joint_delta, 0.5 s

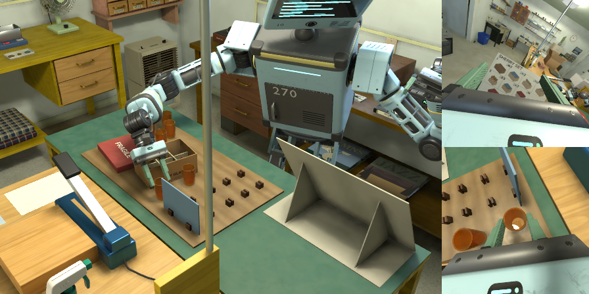R joints 83 50 -55 75 -83 63 -44, 640 -299 74, 36 56 -74, 84 -54 0, 46. L joints 30 46 63 144 -98 85 24, 355 431 385, 97 -20 -11, -17 -96 24, 110. Torso joints 434. Base. Camera 1668 386 966, -77 -35 -53, -41 91 0

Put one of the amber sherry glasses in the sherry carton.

R546514511526508553532491
